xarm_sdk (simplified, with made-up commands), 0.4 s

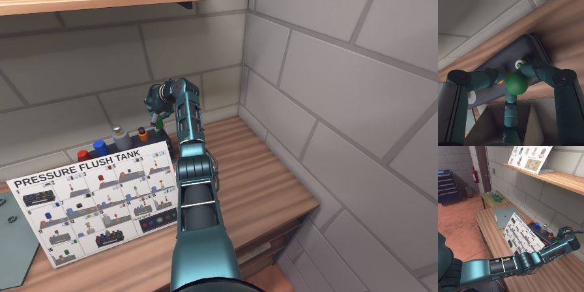R 741 249 231, 27 42 -86, -46 -73 -50, 27, tips 0 -16 148, 22 12 152, -21 12 152. Base. Camera 112 0 691, 71 0 -70, 0 -100 0
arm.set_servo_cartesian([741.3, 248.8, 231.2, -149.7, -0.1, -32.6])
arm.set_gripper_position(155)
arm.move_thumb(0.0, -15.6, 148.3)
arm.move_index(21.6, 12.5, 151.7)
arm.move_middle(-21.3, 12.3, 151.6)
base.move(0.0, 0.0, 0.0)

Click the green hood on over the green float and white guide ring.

arm.set_servo_cartesian([750.4, 262.6, 224.1, -149.8, -0.1, -32.6])
arm.set_gripper_position(70)
arm.move_thumb(0.0, -15.4, 148.2)
arm.move_index(9.9, 5.2, 146.4)
arm.move_middle(-9.2, 5.4, 146.4)
